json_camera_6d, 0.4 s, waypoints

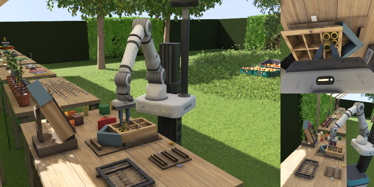R -82 146 1366, 3 97 25, -86 15 -49, 26. Base. Camera 594, -2 -97 -25
{"arm": {"position": [-0.082, 0.146, 1.366], "rotation": [0.516, 0.204, -0.832, -0.856, 0.151, -0.494], "gripper": 0.026}, "base": [0.000, 0.000, 0.000]}

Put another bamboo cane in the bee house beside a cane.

{"arm": {"position": [-0.081, 0.168, 1.372], "rotation": [0.516, 0.204, -0.832, -0.856, 0.151, -0.494], "gripper": 0.038}, "base": [0.000, 0.000, -0.001]}
